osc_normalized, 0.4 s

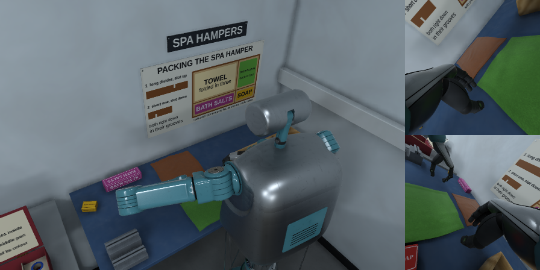R 387 -48 114, 10 25 -96, 68 69 24, 38, tips 15 20 125, 21 73 126, 4 73 126. L 362 255 79, 0 1 -100, -99 14 0, 38, tips 15 -20 124, 21 -74 125, 4 -73 125. Base. Camera -557 628 1200, 70 -38 -60, -46 -89 2

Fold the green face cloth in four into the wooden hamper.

[-0.223, 0.349, -0.317, -0.254, 0.204, -0.637, 0.20, 0.000, 0.000, 0.000, 0.000, 0.000, 0.000, 0.000, 0.000, 0.000, -0.211, -0.215, -0.250, -0.001, -0.005, 0.090, 0.21, 0.000, 0.000, 0.000, 0.000, 0.000, 0.000, 0.000, 0.000, 0.000, 0.000, 0.000, 0.000]
